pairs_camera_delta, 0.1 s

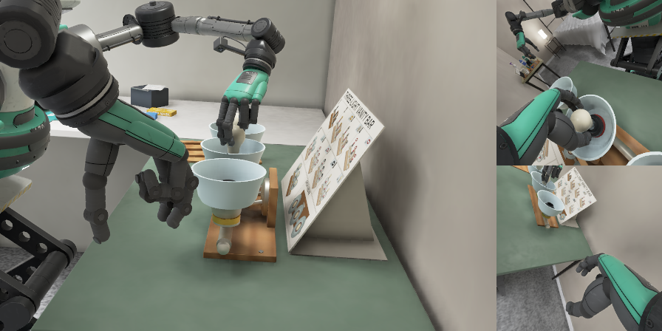R -113 55 549, -5 96 29, 75 -15 64, 62, tips 14 8 124, 23 85 125, 6 85 126, -10 40 66, -22 39 60. L -28 -60 1097, -7 95 31, 40 -25 88, 47, tips 15 -16 125, 24 -77 125, 7 -78 125, -10 -40 66, -21 -39 59. Base. Camera 457, 6 -95 -30

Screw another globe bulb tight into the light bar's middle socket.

R: position x=+0 y=+0 z=+0 grip=+1 thumb thumb_x=+0 thumb_y=+0 thumb_z=+0 index index_x=+0 index_y=+0 index_z=+0 middle middle_x=+0 middle_y=+0 middle_z=+0 ring ring_x=+0 ring_y=+0 ring_z=-1 little little_x=+1 little_y=+0 little_z=+0 | L: position x=-1 y=-1 z=+0 rotation rx=+1.6 ry=-26.0 rz=-8.7 grip=-1 thumb thumb_x=+0 thumb_y=+0 thumb_z=+0 index index_x=+0 index_y=+0 index_z=+0 middle middle_x=+0 middle_y=+0 middle_z=+0 ring ring_x=+0 ring_y=+0 ring_z=+0 little little_x=+0 little_y=+1 little_z=+0
